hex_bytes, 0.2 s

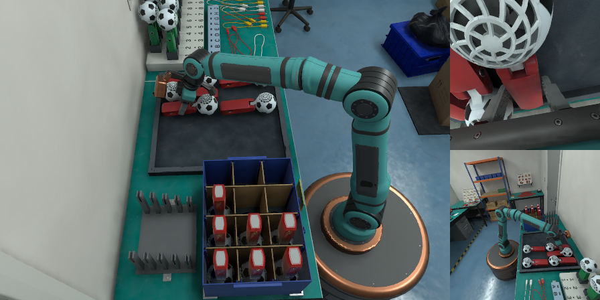R -171 967 852, -36 93 -1, 3 0 -100, 54. Base. Camera 1014, 0 83 55, 100 0 0

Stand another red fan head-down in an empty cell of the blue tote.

802801819800800800816800800800
